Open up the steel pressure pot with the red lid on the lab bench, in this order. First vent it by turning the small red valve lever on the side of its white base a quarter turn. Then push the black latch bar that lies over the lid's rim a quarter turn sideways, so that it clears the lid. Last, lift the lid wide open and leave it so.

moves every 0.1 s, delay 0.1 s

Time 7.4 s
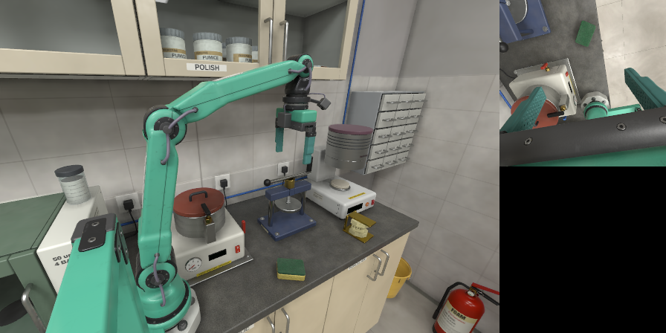C521 R531550384500600500548500412110

hold
R498504502500499500500
R495511506500498500500
R490521511500496500500
R484532517500494500500
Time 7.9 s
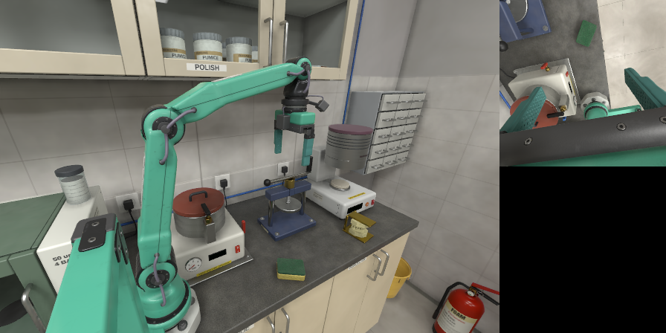C521 R530553385500600500549500413110

R480541522500492500500
R476548526500491500500
R475551527500491500500
R474552528500490500500
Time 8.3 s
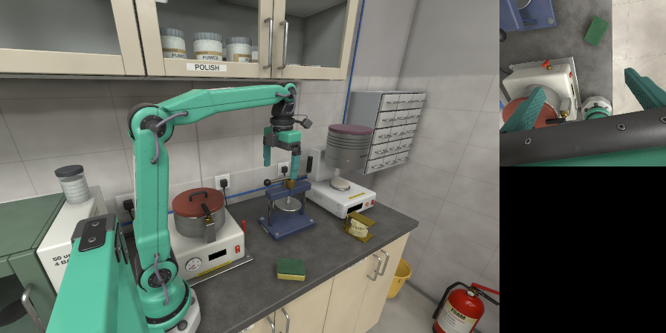C521 R522568393500600500557500418110

R474552527500490500500
R474552528500490500500
R475553527500491500500
R476553526500491500500
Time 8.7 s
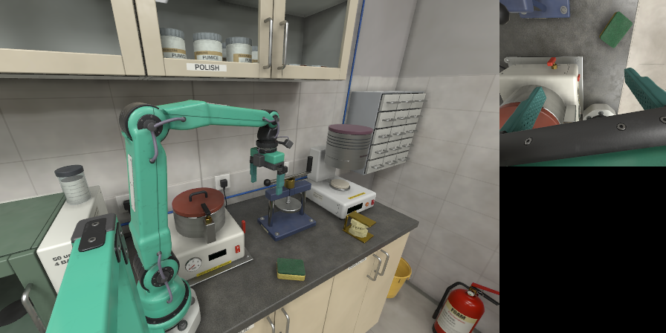C521 R513586403500600500567500426110

R478554523500492500500
R481554520500493500500
R485553515500495500500
R489551510
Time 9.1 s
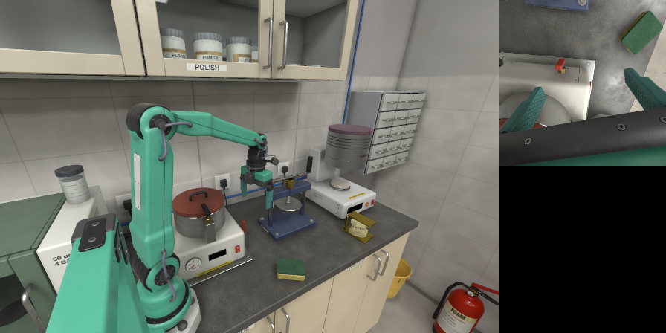C521 R506606411500600500574500432110

R493543506
R495532503
R498520501
hold
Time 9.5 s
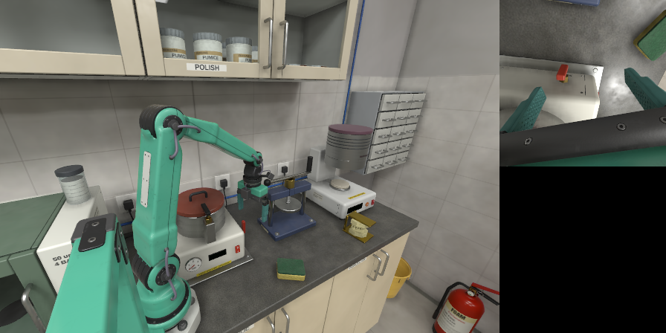C521 R503620413500600500575500433110

R500503500
hold
hold
R500508501
R500516501
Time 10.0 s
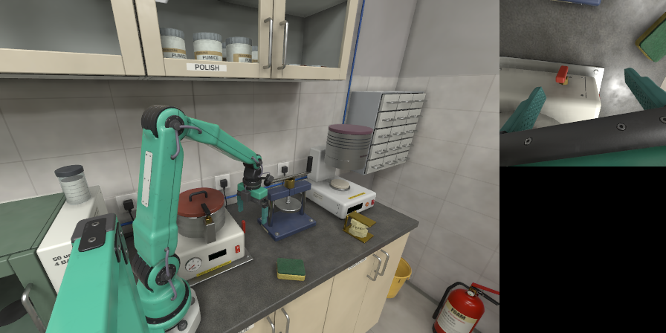C521 R503622413500600500575500433110

R499525501
R500527500
R501525497
R504519493
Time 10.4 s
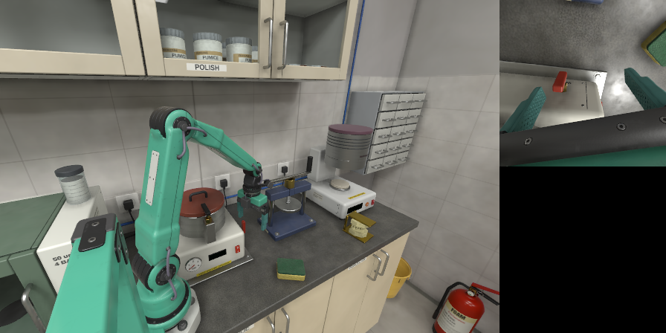C521 R503630413500600500575500433110

R506511488
R508505485
R510505480500500500500
R512508477
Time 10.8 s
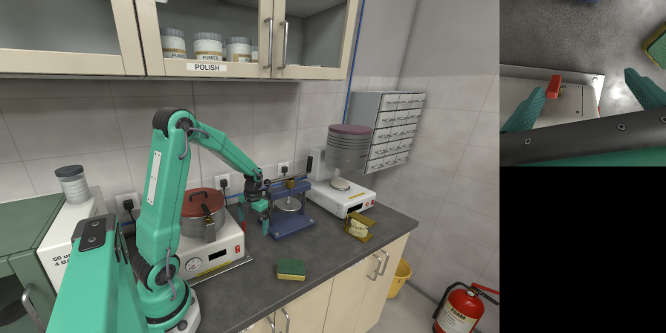C521 R504633411500600500575500433110

R512512477
R511516479
R510520481
R508523484
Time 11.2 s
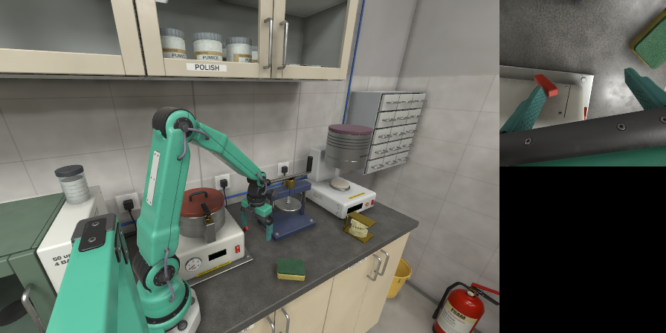C521 R507635405500600500575500433110

R507525487
R505527491
R503527494
R501526497
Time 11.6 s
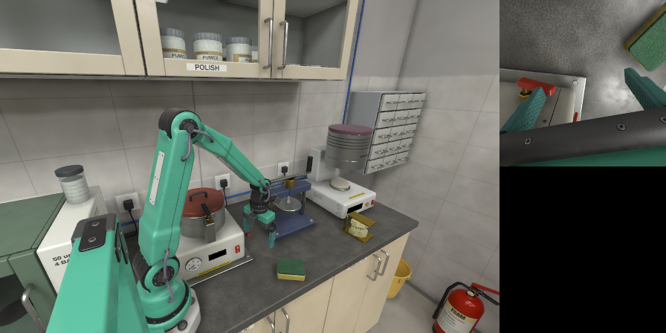C521 R509640402500600500575500434110

R500521498
hold
R499515500
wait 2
R499507500
R499497500
R499481500
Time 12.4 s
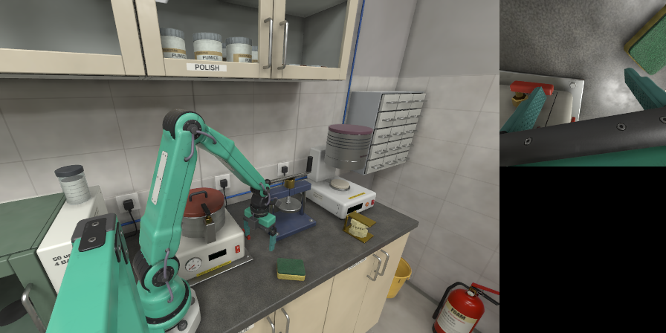C521 R510642401500600500575500434110

R499462500
R500445500
R500438500
R499435501
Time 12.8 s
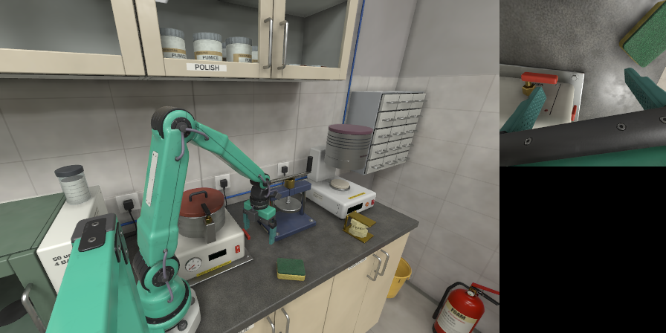C521 R509631401500600500575500434110

R497436502
R489439506
R479444511500501500500
R466456519500503500500
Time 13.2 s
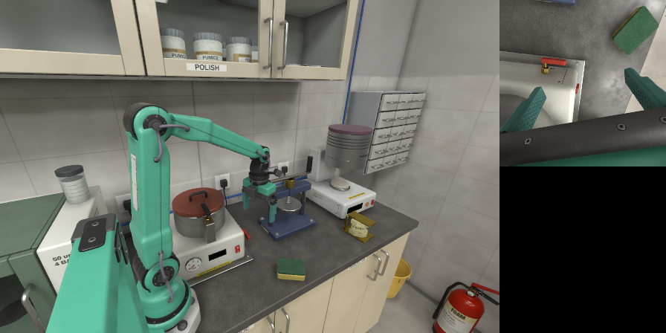C521 R508609402500600500575500434110

R455469525500504500500
R448483528499504500500
R445492529500504500500
R445498525500504500500
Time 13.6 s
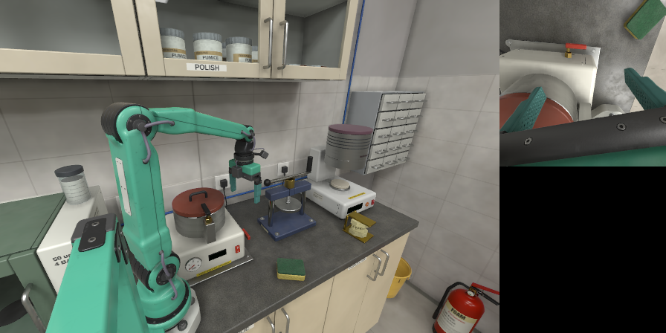C521 R494596410500600500572500431110

R446501519
R448504510500502500500
R450507503
R453509497500501500500
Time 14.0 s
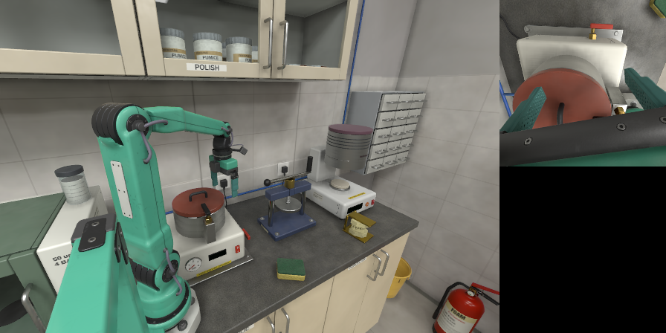C521 R475595417500600500569500428110

R457510494
R465513492
R473515491
R479512490
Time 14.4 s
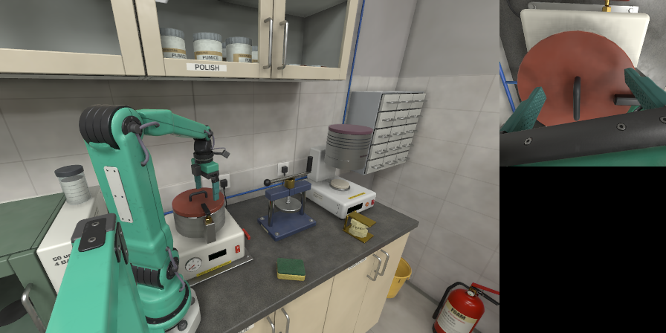C521 R459598415500600500569500427110

R481506490
R482502489
R481500488
R480501484
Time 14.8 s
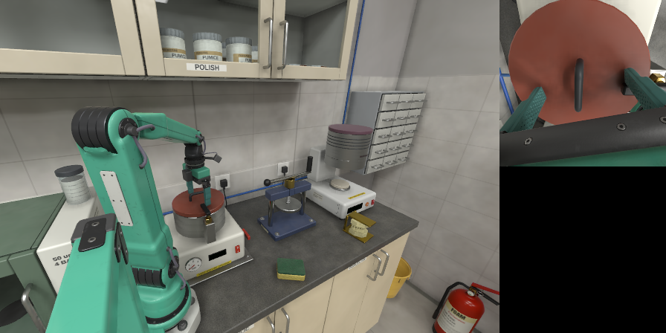C521 R453601412500600501570501429110

R482501480
R485501478
R488501475
R492502472
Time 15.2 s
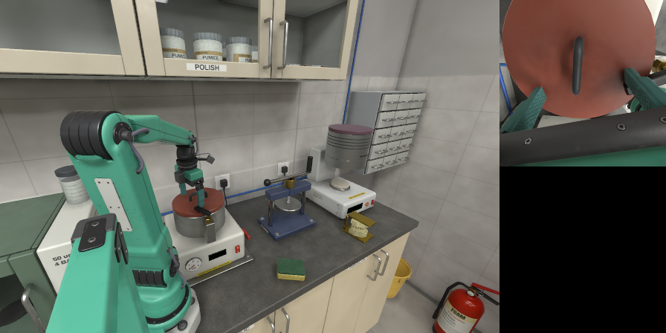C521 R447601408500600503572502431109

R496502470
R501502469
R505502469
R508502470
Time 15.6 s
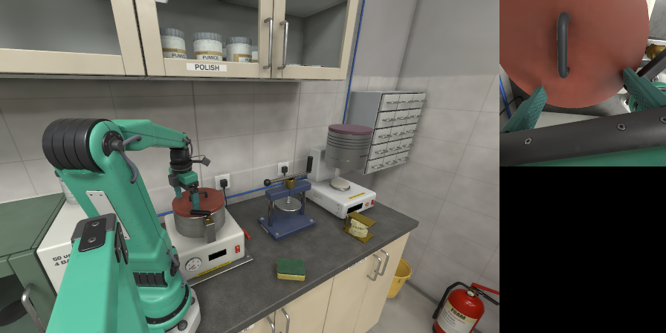C521 R445601402500600505571504430105

R510502473
R510502480
hold
R506502491
